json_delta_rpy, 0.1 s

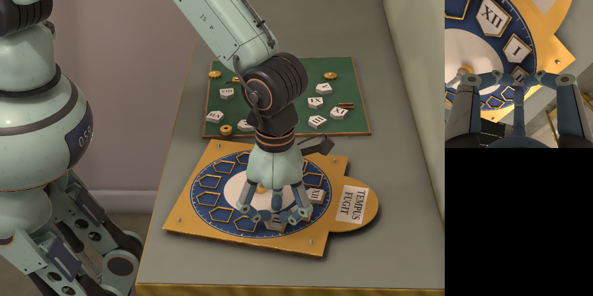R 508 -290 35, 0 0 -100, 1 -100 0, 17, tips 0 -18 132, 14 9 132, -14 8 132. Base. Camera 597 -1146 781, -16 80 -57, 99 16 -5

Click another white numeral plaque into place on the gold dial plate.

{"arm": {"position": {"x": 1.8, "y": 9.0, "z": 8.3}, "rotation": {"roll": 0.0, "pitch": -0.1, "yaw": 0.2}, "grip": 0.28, "thumb": {"thumb_x": 0.0, "thumb_y": 1.8, "thumb_z": -0.4}, "index": {"index_x": -1.6, "index_y": -0.4, "index_z": -0.5}}}
